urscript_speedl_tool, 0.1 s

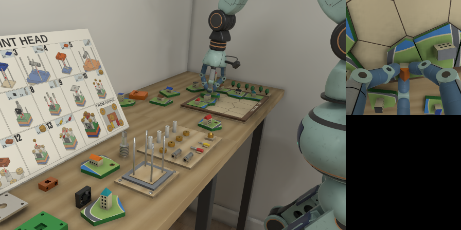R 166 335 1175, -5 100 5, -94 -3 -33, 13, tips 0 -13 146, 15 8 146, -11 7 146. Base. Camera 380, 2 36 93, 100 -7 0

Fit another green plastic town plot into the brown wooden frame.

speedl(in_tool([0.000, 0.000, 0.016, 0.00, 0.00, 0.00]), a=5)
rq_move(255)
set_thumb([0.000, 0.000, 0.000])
set_index([0.000, 0.000, 0.000])
set_middle([-0.011, 0.006, 0.006])
set_base([0.000, 0.000, 0.00])
